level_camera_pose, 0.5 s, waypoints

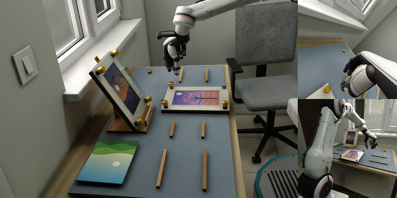R 63 532 1289, 2 100 -2, -29 3 96, 36, tips 21 38 176, 34 95 178, 9 95 178, -14 57 94, -30 56 84. Base. Camera 632, -5 47 88, 99 10 0
R516633572502600498471503596036t500500500i500500500m500500500r500500500l500500500 B500500500

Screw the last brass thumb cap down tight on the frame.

R497633603501600499421501561036
